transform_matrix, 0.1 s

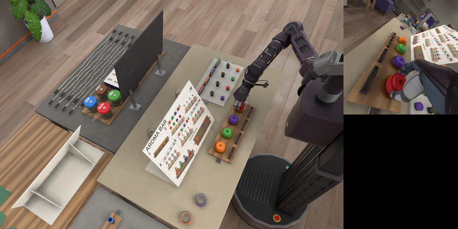R 346 -131 56, 0 0 -100, 35 94 0, 43, tips 13 13 105, 20 69 105, 6 69 105, -9 36 47, -19 35 43. Base. Camera 281 711 1201, 28 -47 -83, -91 -41 -8
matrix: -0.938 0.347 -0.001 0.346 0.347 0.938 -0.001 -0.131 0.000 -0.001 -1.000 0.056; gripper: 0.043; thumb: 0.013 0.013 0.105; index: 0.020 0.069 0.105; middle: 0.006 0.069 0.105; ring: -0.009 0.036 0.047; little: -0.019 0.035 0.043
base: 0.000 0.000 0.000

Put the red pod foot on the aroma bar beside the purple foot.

matrix: -0.938 0.347 -0.018 0.346 0.347 0.938 -0.014 -0.130 0.012 -0.019 -1.000 0.053; gripper: 0.028; thumb: 0.014 0.031 0.101; index: 0.019 0.061 0.105; middle: 0.006 0.060 0.103; little: -0.018 0.035 0.043
